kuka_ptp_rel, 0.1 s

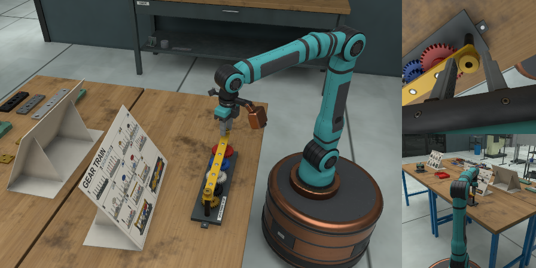R joints -36 -3 100 0 82 -118, 523 337 985, 1 0 -100, -44 -90 0, 36. Base. Camera 450 1477 1818, 12 -79 -60, -99 -15 0

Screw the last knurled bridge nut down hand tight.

PTP_REL {A1 -0.09, A2 0.18, A3 -0.22, A4 -0.18, A5 0.30, A6 -11.25}
